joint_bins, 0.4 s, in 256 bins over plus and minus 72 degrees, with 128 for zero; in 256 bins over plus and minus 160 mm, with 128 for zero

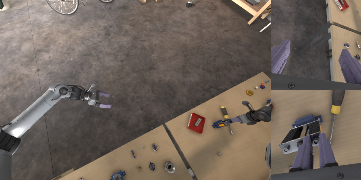R joints 17 54 10 28 -67 -39 -173, 313 -729 152, 0 0 -100, 26 -97 0, 16. L joints 42 50 -63 83 -57 24 -133, 462 171 260, -4 -80 -59, -89 -24 38, 94. Torso joints 712. Base. Camera 219 -2 972, 40 -2 -92, -4 -100 0

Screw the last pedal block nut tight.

128 128 128 128 128 128 128 0 128 128 128 128 128 128 128 255 128 128 128 128
